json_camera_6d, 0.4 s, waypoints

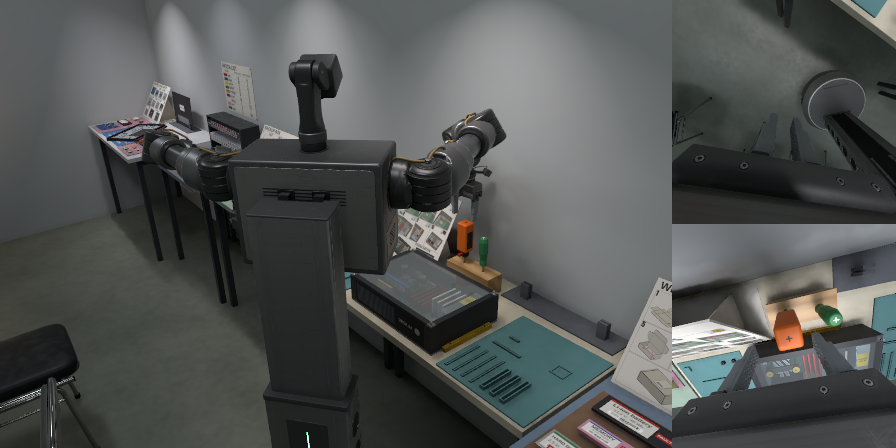R 436 -35 1913, 7 91 42, 56 31 -76, 75. L -285 72 1855, 6 91 42, 74 24 -63, 20. Base. Camera 1054, -7 -91 -42
{"right": {"position": [0.436, -0.035, 1.913], "rotation": [0.824, -0.287, 0.489, 0.563, 0.313, -0.765], "gripper": 0.075}, "left": {"position": [-0.285, 0.072, 1.855], "rotation": [0.668, -0.351, 0.656, 0.741, 0.238, -0.627], "gripper": 0.020}, "base": [0.000, 0.000, 0.000]}

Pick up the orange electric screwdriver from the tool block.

{"right": {"position": [0.442, -0.015, 1.916], "rotation": [0.823, -0.287, 0.490, 0.564, 0.312, -0.765], "gripper": 0.075}, "left": {"position": [-0.286, 0.072, 1.856], "rotation": [0.668, -0.351, 0.656, 0.741, 0.238, -0.627], "gripper": 0.020}, "base": [0.000, 0.000, 0.000]}
